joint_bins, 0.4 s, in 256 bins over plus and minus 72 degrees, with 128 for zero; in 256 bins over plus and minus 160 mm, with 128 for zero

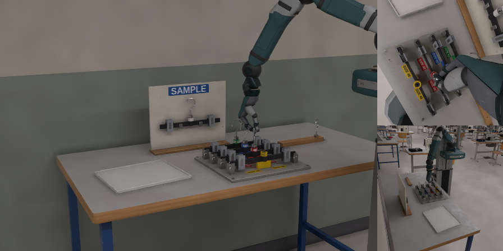R joints 55 54 97 29 13, 348 -371 154, -23 56 -79, 30 -74 -61, 0, tips 15 44 122, 21 51 125, 5 50 124. Torso joints 817. Base. Camera 1334 1128 593, -41 -88 -23, -91 42 -1

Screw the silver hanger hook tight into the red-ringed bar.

130 125 137 123 212 0 128 128 128 128 128 128 128 128 128 128 128 128 128
